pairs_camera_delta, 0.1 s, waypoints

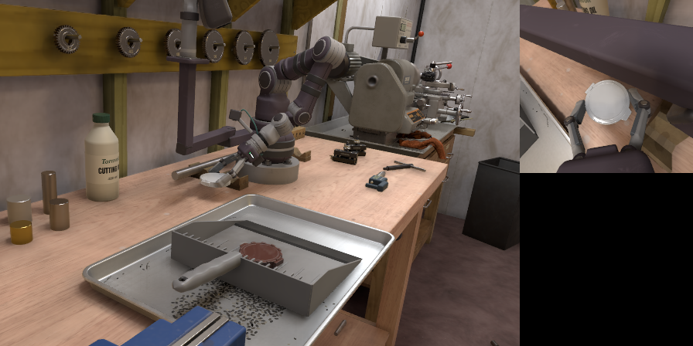R -96 8 994, -78 63 -5, -31 -31 90, 67. Camera 353, 8 -95 -29

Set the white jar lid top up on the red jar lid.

position x=+22 y=+1 z=-44 rotation rx=+0.6 ry=-6.8 rz=-2.1 grip=-10
